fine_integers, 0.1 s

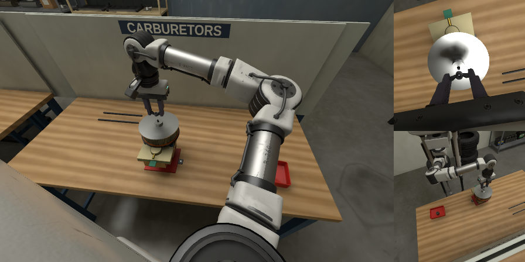R 586 368 253, 0 1 -100, -32 95 1, 35. Base. Head 26 47. Camera 242 35 638, 61 30 -73, 44 -90 0
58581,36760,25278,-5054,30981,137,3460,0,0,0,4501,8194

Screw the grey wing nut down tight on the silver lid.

58625,36670,24678,-5059,30985,142,45,1,-9,0,4526,8191
